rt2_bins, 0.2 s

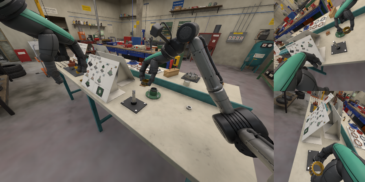R 519 -110 251, -11 26 -96, 94 34 -2, 37, tips 15 15 125, 23 66 126, 6 69 125, -10 43 56, -22 41 51. L 418 132 333, 1 1 -100, -94 35 0, 63, tips 15 -8 124, 24 -86 125, 6 -86 125, -10 -40 66, -22 -39 60. Base. Camera 151 -13 430, 83 -13 -53, -14 -99 2

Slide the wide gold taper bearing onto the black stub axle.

0 128 128 128 128 128 128 195 128 128 128 128 128 128 128 128 128 128 128 128 128 128 128 128 128 128 128 128 128 87 128 128 128 128 128 128 128 128 128 128 128 128 128 128 128 158 149 119
